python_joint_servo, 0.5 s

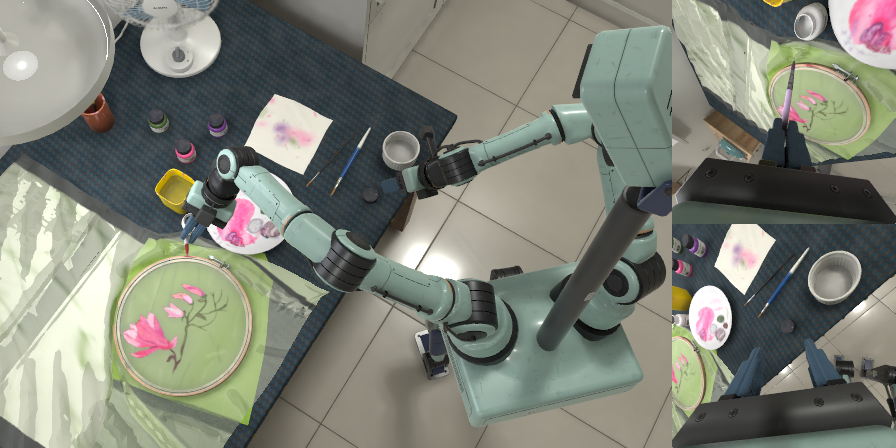R joints -20 44 50 106 -77 53 -82, 256 227 150, 30 37 -88, 20 -93 -32, 56. L joints 78 27 54 72 103 -76 -43, 224 697 191, -26 59 -76, -51 -75 -41, 8. Torso joints 252. Camera -339 534 1661, 33 -9 -94, -22 -97 2
right.servo_j([-0.350, 0.769, 0.879, 1.857, -1.350, 0.921, -1.432])
right.gripper.move(0.056)
left.servo_j([1.356, 0.467, 0.949, 1.254, 1.803, -1.319, -0.742])
left.gripper.move(0.008)
torso.move(0.252)

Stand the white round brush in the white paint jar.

right.servo_j([-0.350, 0.770, 0.879, 1.857, -1.349, 0.922, -1.433])
left.servo_j([1.206, 0.569, 0.907, 1.124, 1.717, -1.412, -0.882])
left.gripper.move(0.000)
